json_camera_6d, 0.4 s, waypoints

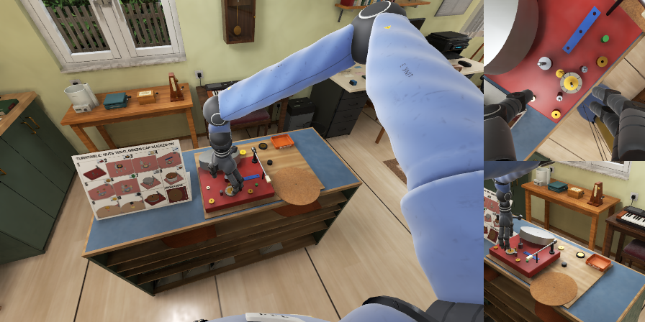R -71 93 853, 1 69 72, 78 45 -43, 105, tips 0 -69 177, 15 59 178, -15 59 178. Base. Head -7 46. Camera 1674, 0 -69 -72
{"arm": {"position": [-0.071, 0.093, 0.853], "rotation": [0.622, -0.568, 0.538, 0.783, 0.446, -0.433], "gripper": 0.105, "thumb": [0.000, -0.069, 0.177], "index": [0.015, 0.059, 0.178], "middle": [-0.015, 0.059, 0.178]}, "base": [0.000, 0.000, 0.000], "head": [-0.118, 0.799]}

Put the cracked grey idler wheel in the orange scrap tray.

{"arm": {"position": [-0.064, 0.094, 0.855], "rotation": [0.622, -0.568, 0.539, 0.783, 0.447, -0.433], "gripper": 0.074, "thumb": [0.000, -0.054, 0.177], "index": [0.015, 0.040, 0.178], "middle": [-0.015, 0.040, 0.178]}, "base": [0.000, 0.000, 0.000], "head": [-0.118, 0.799]}
